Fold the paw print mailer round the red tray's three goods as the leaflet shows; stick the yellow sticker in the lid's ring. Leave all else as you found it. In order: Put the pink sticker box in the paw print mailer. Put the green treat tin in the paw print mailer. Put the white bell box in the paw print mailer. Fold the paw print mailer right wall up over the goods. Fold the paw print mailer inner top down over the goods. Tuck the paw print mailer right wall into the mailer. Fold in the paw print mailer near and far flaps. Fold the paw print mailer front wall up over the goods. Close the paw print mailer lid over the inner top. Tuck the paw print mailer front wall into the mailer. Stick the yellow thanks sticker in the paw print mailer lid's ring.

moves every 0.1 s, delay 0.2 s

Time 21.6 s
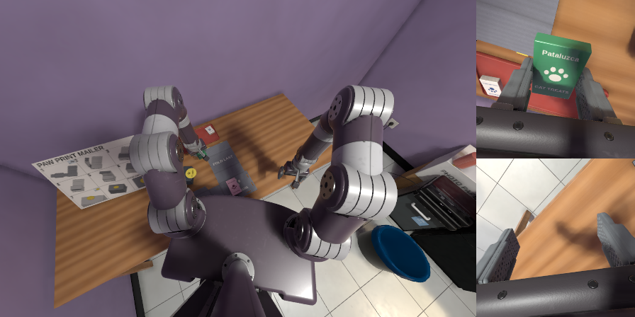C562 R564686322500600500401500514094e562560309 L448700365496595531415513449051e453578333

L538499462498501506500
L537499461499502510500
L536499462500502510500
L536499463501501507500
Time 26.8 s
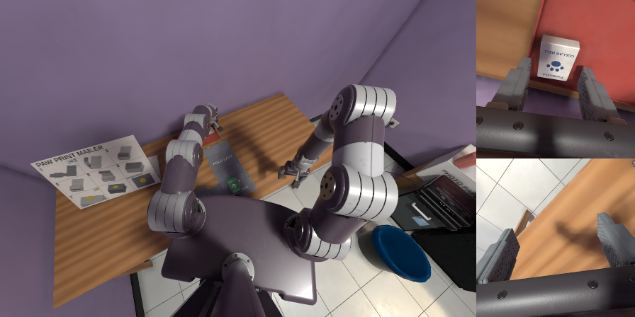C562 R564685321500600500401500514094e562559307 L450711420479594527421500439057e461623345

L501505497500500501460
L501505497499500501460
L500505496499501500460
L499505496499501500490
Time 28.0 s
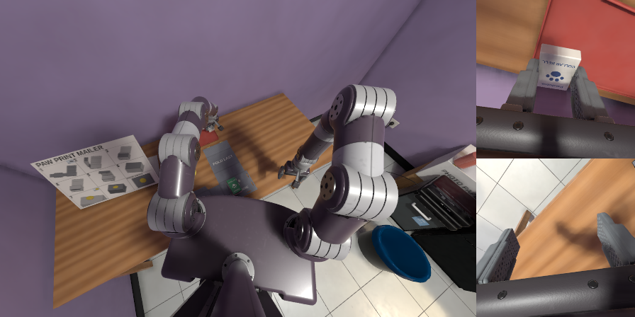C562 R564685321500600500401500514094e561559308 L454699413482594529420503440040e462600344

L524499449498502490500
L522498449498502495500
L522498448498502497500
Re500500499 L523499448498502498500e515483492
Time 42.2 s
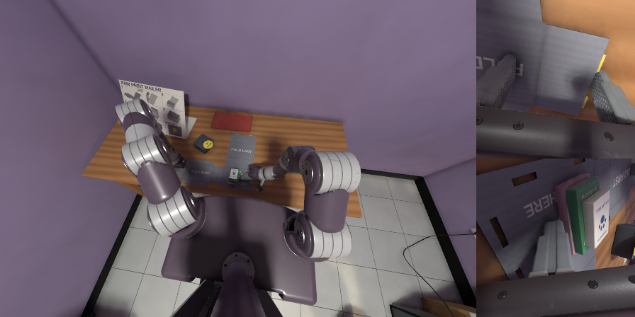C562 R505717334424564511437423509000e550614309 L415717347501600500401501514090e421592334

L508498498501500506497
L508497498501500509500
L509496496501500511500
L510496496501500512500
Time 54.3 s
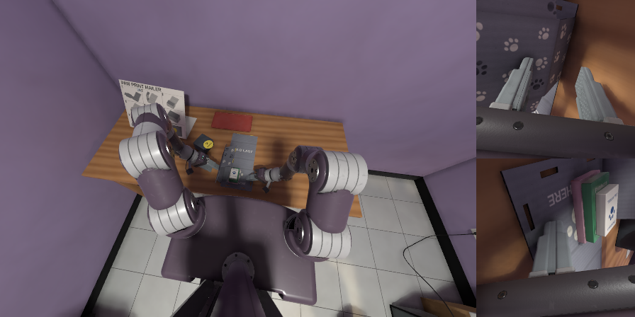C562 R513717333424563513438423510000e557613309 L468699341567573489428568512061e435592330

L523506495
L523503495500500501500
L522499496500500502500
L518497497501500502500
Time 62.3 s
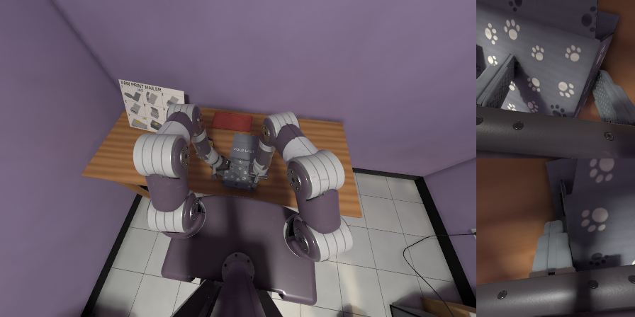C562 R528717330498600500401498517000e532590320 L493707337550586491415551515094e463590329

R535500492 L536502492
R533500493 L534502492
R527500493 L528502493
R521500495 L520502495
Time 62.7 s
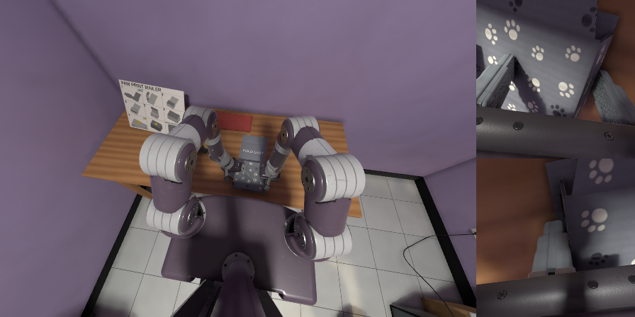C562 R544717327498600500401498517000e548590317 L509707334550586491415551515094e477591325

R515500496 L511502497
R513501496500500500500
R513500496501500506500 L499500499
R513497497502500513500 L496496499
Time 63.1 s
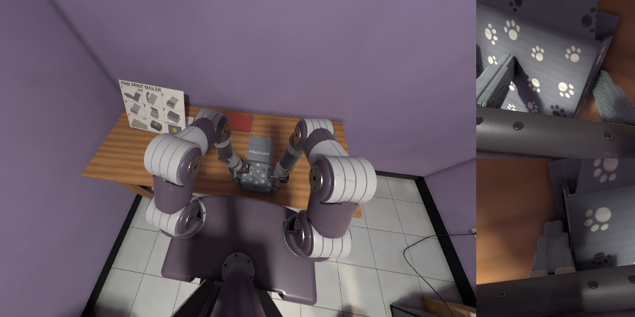C562 R551717326498600500402498517000e553590316 L516707333550586491415551515094e480591323

R512490497503500516500e533500476 L493491500
R509484497503500516500e529495481 L492487501
R504487498502500510500e518496489 L495490501
R501495499501500504500e506499497
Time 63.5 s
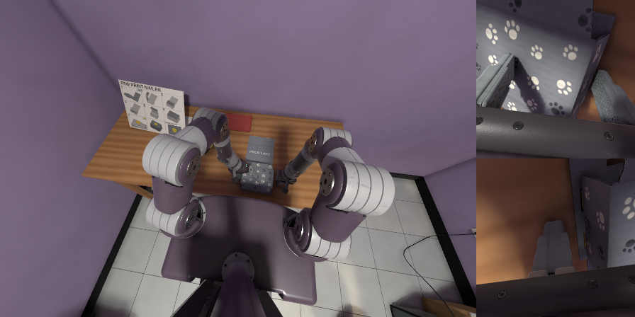C562 R557715325479598503404479517000e567590305 L514705333550586491415550515094e478588323

Re501501500
hold
R499496498 L499496499
R498480492 L498481501
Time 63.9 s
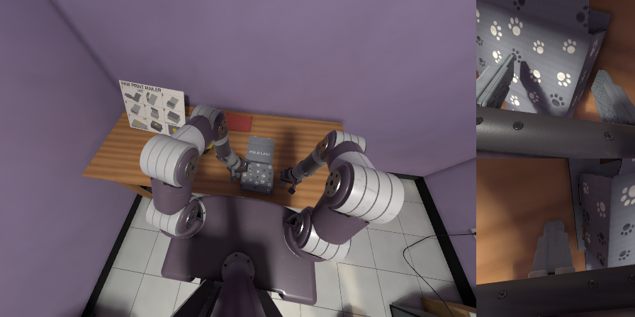C562 R558713325472596505405472516000e569591304 L513704333549586491415550515094e478587323

R496465487 L498467505500500500485
R489463484500500502500 L502471512496501501500
R479470483500500506500 L507484520490503501468
R466483485501500511500 L513497523488503501500
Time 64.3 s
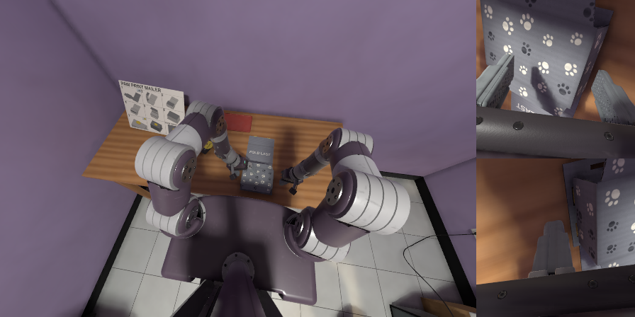C562 R557703321472596505405472516000e566579298 L513695335549587491415550515079e477578323

R456493486502500515500e491502492 L518505523488503501472e506507513
R452498486502500515500e490507502 L524509519490503501500e515525519
R451501487502500512500e485510506 L527512516491502501472
R452507490502500507500e477511510 L529513515493501500500
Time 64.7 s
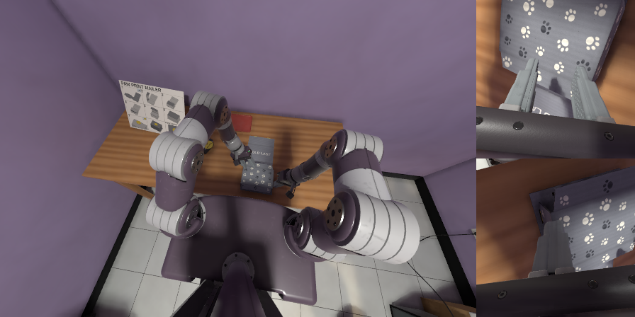C562 R542696315457590507411457516000e562577294 L519693344546585474414550510028e482585332

R457512492e473514512 L527514514494501500500e508518503
R473514495e482514512 L517515509496501500500e508515504
R490515497500500501500 L507517503
R498512499e501513511 L502515499
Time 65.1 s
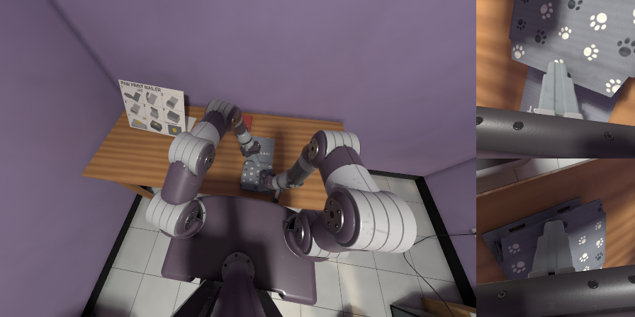C562 R523700311451586509415450515000e552582298 L530699351544582463413550507000e489597337

R500510500e501511511 L500511497
R501511502e501511511 L500511495
R501512504 L499511493
R501510505 L499509492
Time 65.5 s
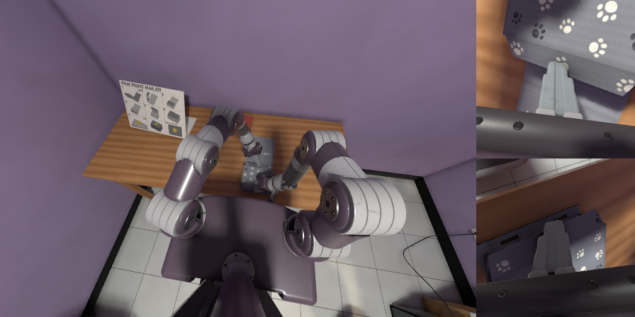C562 R523704312450586510415449514000e552585302 L531704351544581462414550507000e490601339

R501507506 L499507490
R501504506 L499504490
R503501505 L497502491
R511500500 L488502497
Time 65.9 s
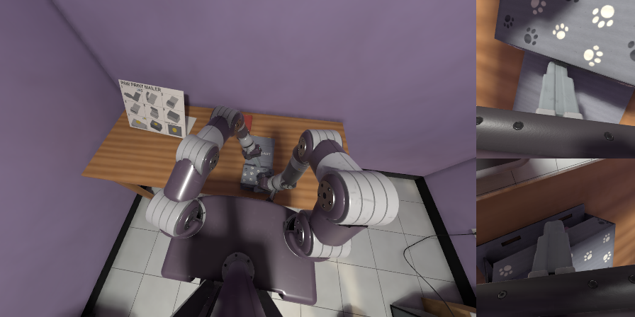C562 R523707313449586508415449515000e553588305 L531706348544581462414550507000e490601337

R522501497 L477502503501500499500
R531502498 L468501504502500499500
R536502501 L463500500504499500500
R536502507 L464501492505498500500e476489499
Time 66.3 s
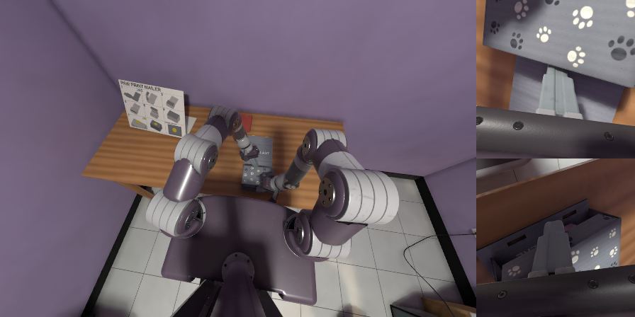C562 R529707313449586508415449515000e560589305 L524707349545582464414551507000e484600339

R532502513 L468501485506498499500e479489494
R523502518 L476500480507499499500
R515502520 L484499478508499499500
R509501522 L490499476507498499500
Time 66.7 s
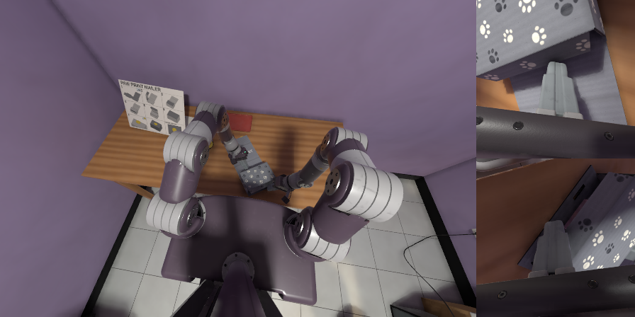C562 R542708316449586509416448515000e570589306 L511708346547583471415551509000e477597338

R506500524 L493499475507498499500
R502500524 L497499475507498500500
R499500523 L499499475506499500500
R498500522 L501498475505499499500
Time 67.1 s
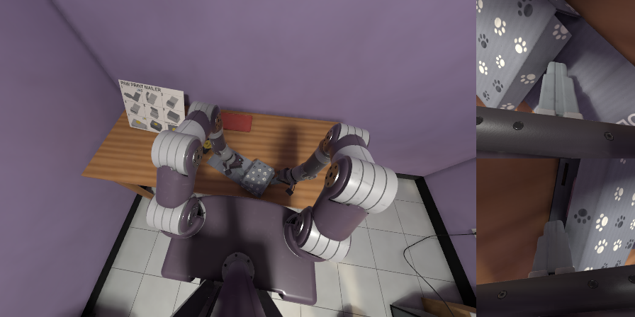C562 R547709326450586509415449515000e573590311 L507708337549585482415552512000e474592332

R499500522 L500498476504499499500
R508499512 L492498488503499498500
R518496501 L485497502500500495500
R518480496 L491494512498500490500
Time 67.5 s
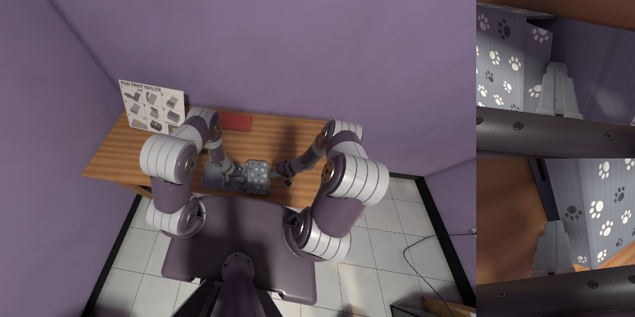C562 R547709337450586508415449515000e572592315 L506708326551586491415551515000e473590323

R511465496500500501500 L501491517497500485500
R496468495501500504500 L506489518497500483500
R480479493501500509500 L506489517497500483500
R468492492502500513500 L503493510498499490500
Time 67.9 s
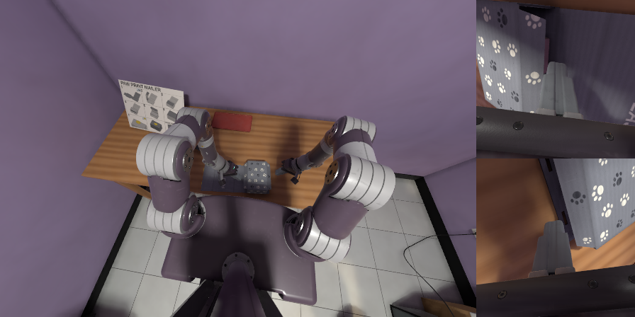C562 R553701336449586509416448515000e576585312 L503705331562578489423563514000e466592327

R460499491503499516500
R457502490503499517500e493521507
R461502491503500516500 L500499499
R475501493502501510500
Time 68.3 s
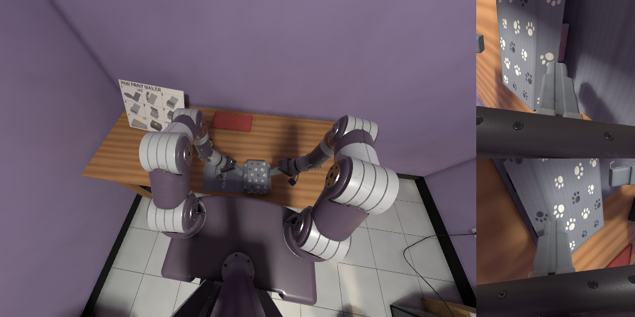C562 R541697333435576511426435513000e574585311 L505702335573567487434574511000e462596330

hold
R498499499501500501500
hold
R499500500500499501500 L501500499500499499500
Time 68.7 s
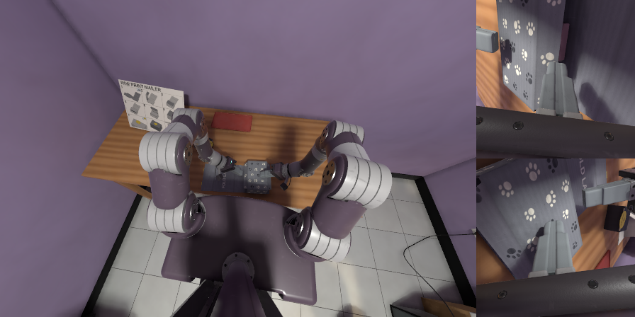C562 R531697330425565513436424512000e571591313 L505702335573567488434574511000e462596330

R499505503500493501500 L504503498500494499500
R500510507500488501500 L507507497500489500500
R500512505500491500500 L507508498500491500500
R500510501501496500500 L506507498
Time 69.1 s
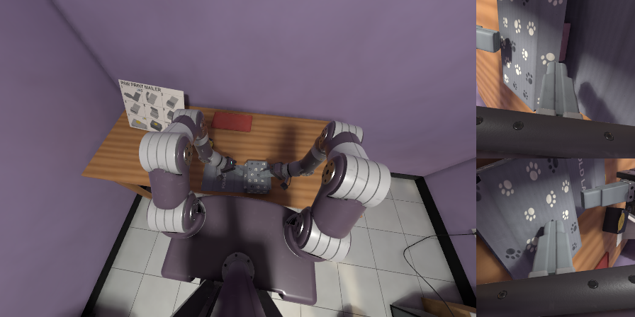C562 R530699332424564508436423507000e571595316 L506703335574567492434575507000e463598329

R500507499 L506506498
R500506499500500499500 L508507499
L511506499
L512505499
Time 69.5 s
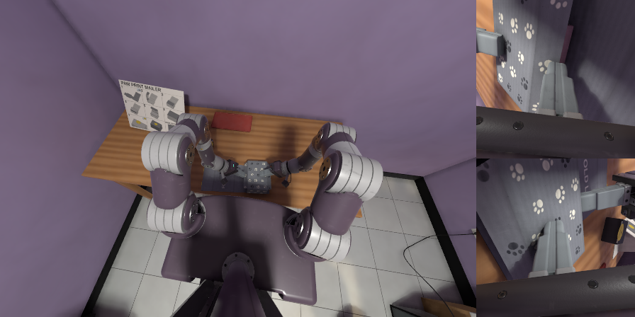C562 R530701333422563504437422502000e572597317 L510707336575566496434575504000e465601330

L513502499
L512499499
L511497499
L509496499
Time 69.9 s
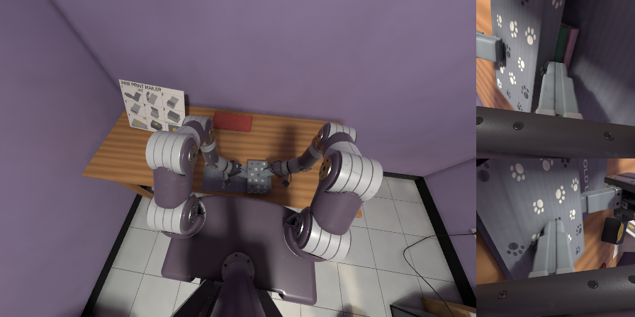C562 R531701333422563503437422503000e572597317 L514708335575566496434575503000e469602329

L507497499
L503499500
L497502500
L491504500
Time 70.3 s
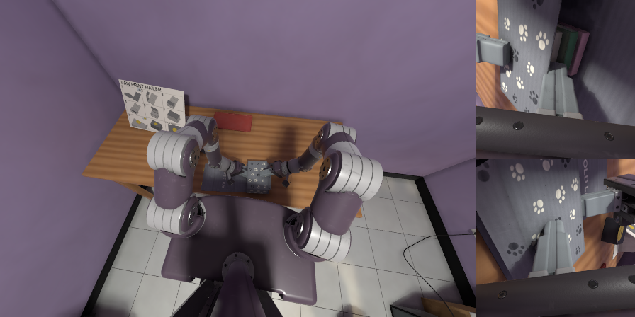C562 R531701333422563503437422503000e572597317 L517707335574567496433575503000e471601328

L485501501
R500505499 L481495501500500500514
R500503499 L475487501501500502507
R500502499 L469481501501500504508
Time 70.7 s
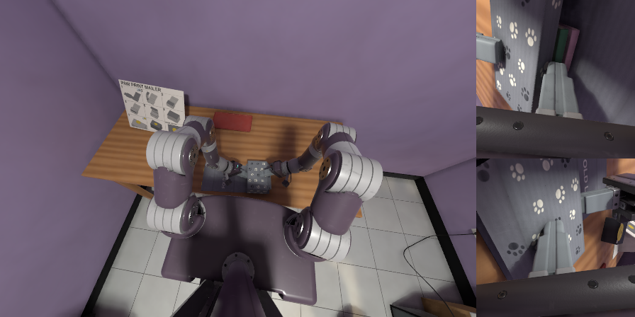C562 R530701333422563503437422503000e572597317 L512708335575567496434575503000e467602329

R500502499 L466488502500500509500
L467500502500501514514
L468506501501501517500
L468506501501500518514
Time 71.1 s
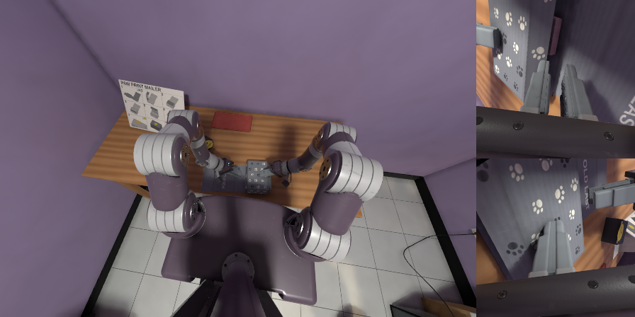C562 R530701333422563503437422503000e572597317 L500703336570572497429570504018e459594328

L467506501501500518500
L466506501501501518514
L466506501500501518500
L466506501501500518514
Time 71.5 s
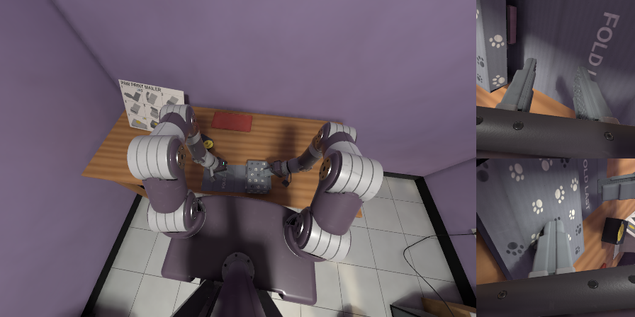C562 R530701333423563503437422503000e572597317 L486706337550586498414550505046e456588327

L466505501501500518500
L466505501501500518514
L466505501501500519500
L469504501501500518500
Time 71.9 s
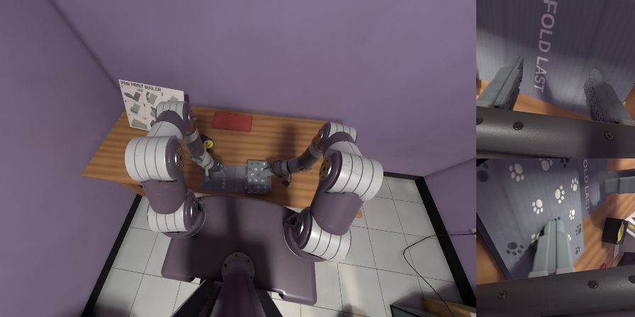C562 R530701333423563503437423503000e572597317 L471709337527596499404527505074e456585327

L481502501500500511500
L493500500
hold
hold
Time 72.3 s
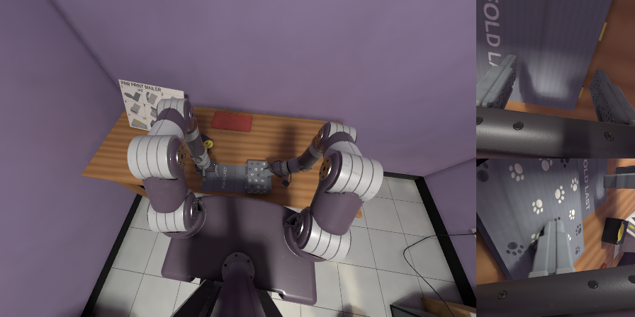C562 R530701333423563503437423503000e572597317 L459711338506600500400506505088e456585329

R500502500 L498510497501500501500
L497519496501499501500
L498517496
L499510498
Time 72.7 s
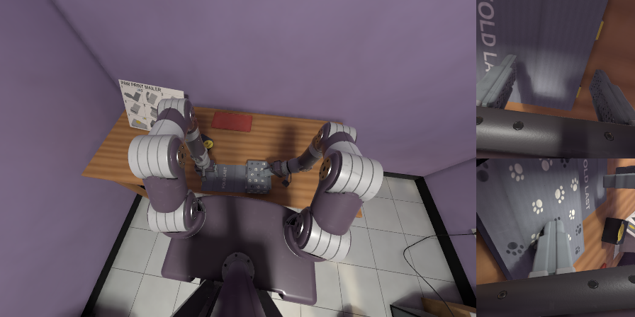C562 R530701333423563503437423503000e572597317 L458714337504600500400504505088e456589328

L500504500
L500502500
hold
hold
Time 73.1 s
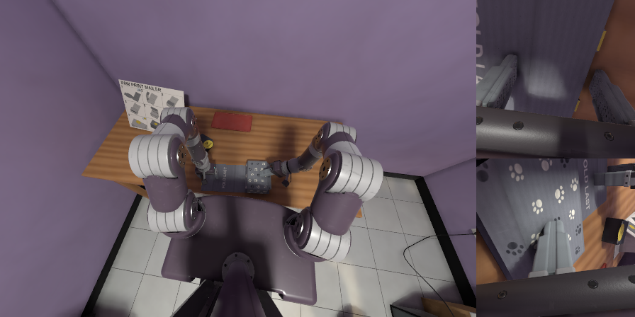C562 R530701333423563503437423503000e571597317 L458717337504600500400504504088e456592328

R500505500 L505502500500500501500
R500508500 L511503499
R500508500 L513503499
L511503499
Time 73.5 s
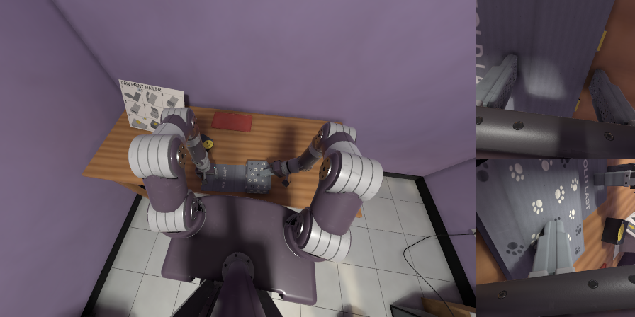C562 R531701333423563503437422503000e572598318 L459717337503600501400503504087e458592328

L509503500
R498507500 L508503499499500501500
L507501499500500503500
L507500500500500505500
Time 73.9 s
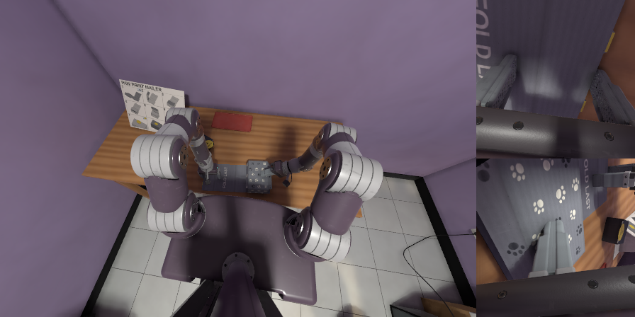C562 R532701334423563503437423502000e573598318 L461717337502600501400502504089e461592328

L507499500500500508500
L507498500500500510500
L507498500500500511500e526500504
L508497500500501511500
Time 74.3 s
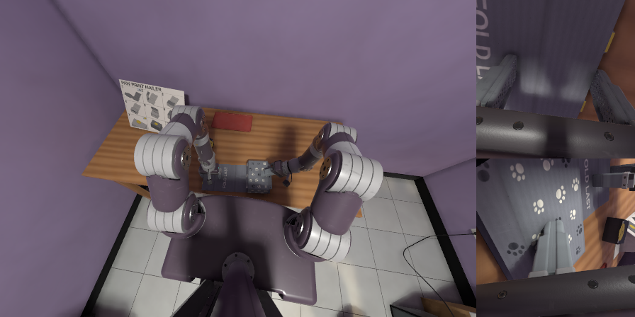C562 R532701334423563503437423502000e573597318 L462716337493600501400493504089e465591329

L508497500500501512500
L505498500500500511506
R498506500 L496500500500500505500
R498504500 L489502501500500498500
